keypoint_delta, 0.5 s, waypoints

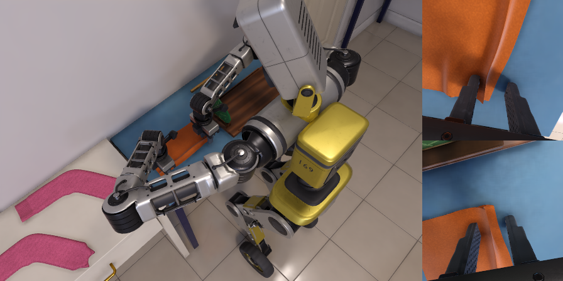R -93 999 653, 0 100 0, 67 0 -74, 32. L -245 999 516, -1 100 0, 67 0 -74, 32. Base. Camera 1796, -6 84 54, 100 8 0

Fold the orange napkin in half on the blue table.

R506504493490495511484503518 L505504493485503518491495511 B500500500
